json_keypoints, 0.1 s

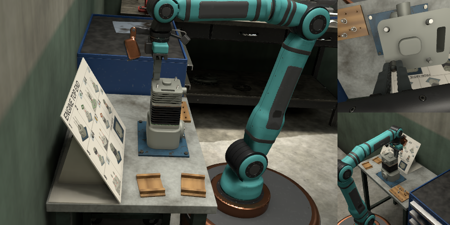R 472 65 230, 1 0 -100, 1 100 0, 12. Camera 664 1305 728, -17 -88 -45, -98 15 9
{"arm": {"points": [470.9, 64.7, 349.6, 471.3, 48.8, 229.6, 471.8, 80.9, 229.6]}}

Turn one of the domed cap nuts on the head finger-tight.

{"arm": {"points": [470.2, 64.9, 348.6, 464.2, 56.7, 228.6, 475.3, 73.5, 228.6]}}
